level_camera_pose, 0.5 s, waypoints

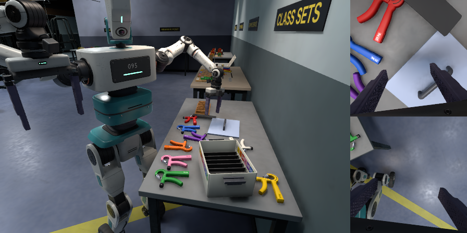R -343 220 506, 0 100 0, -70 0 -72, 128. L 244 502 1209, -8 100 -6, 83 10 55, 89. Base. Camera 606, 0 40 92, 100 1 0
R414555377500600500430500428128 L561625552492600494583510555089 B500500500

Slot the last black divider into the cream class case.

L565631584497600494535507593089
